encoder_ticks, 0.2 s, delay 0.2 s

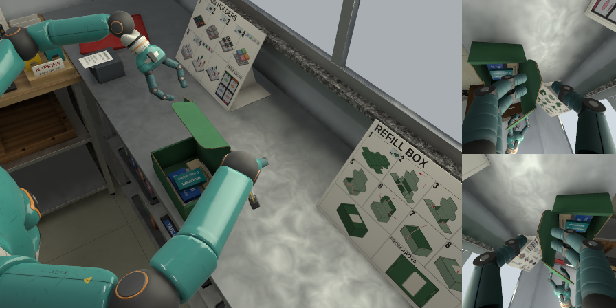R joints 130 80 -101 94 124 -44 -142, 630 -185 215, 39 52 -76, -92 24 -31, 39, tips 0 -29 145, 12 27 146, -12 27 146. L joints 100 76 -58 88 109 -62 -141, 642 197 215, 36 -54 -76, 93 19 31, 40, tips 0 29 145, 12 -28 146, -12 -28 147. Torso joints 389. Base. Camera 262 -719 948, 37 59 -72, 85 -53 0
3529,2960,893,3117,3462,1549,438,39,0,-29,145,12,27,146,-12,27,146,3190,2911,1383,3045,3292,1342,443,40,0,29,145,12,-28,146,-12,-28,147,389,0,0,2048

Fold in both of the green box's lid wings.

3514,2953,878,3151,3418,1609,478,29,0,-20,143,12,21,145,-12,21,145,3184,2895,1356,3062,3271,1396,451,31,0,22,144,12,-22,145,-12,-22,145,390,0,0,2048
